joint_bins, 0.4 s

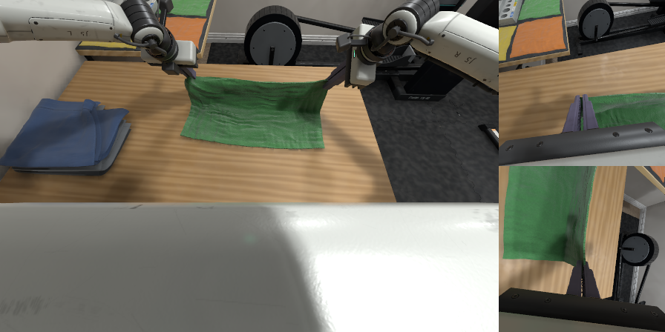R joints 77 48 -79 87 -110 64 -46, 631 -249 921, 45 14 -88, 89 -8 44, 3. L joints 102 30 -122 80 -106 43 58, 681 193 918, 57 -5 -82, -8 -100 0, 6. Torso joints 376. Base. Head 0 63. Camera 133 0 1324, 45 0 -89, 0 -100 0

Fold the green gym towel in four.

130 147 130 167 122 137 149 7 143 145 127 166 119 143 144 14 128 128 128 128 128 128
